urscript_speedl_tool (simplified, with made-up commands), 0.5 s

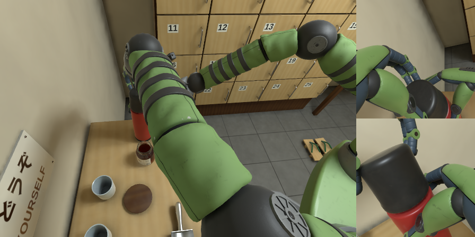R -114 570 454, -52 53 -67, -84 -16 53, 74, tips 14 -5 147, 24 83 144, 7 85 144. L -111 462 463, 0 100 0, 57 0 -82, 72, tips 13 5 146, 23 -82 144, 6 -82 144. Camera 720, 4 78 62, 100 -5 0

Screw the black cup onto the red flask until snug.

right: speedl(in_tool([0.001, 0.000, 0.001, 0.00, 0.00, 0.00]), a=5)
right: rq_move(138)
right: set_thumb([0.002, 0.000, 0.002])
right: set_index([-0.001, 0.002, 0.002])
right: set_middle([0.000, 0.000, 0.000])
left: speedl(in_tool([-0.002, 0.001, -0.001, 0.00, 0.00, 0.11]), a=5)
left: rq_move(133)
left: set_thumb([0.000, 0.000, 0.000])
left: set_index([0.000, 0.000, 0.000])
left: set_middle([0.000, 0.000, 0.000])
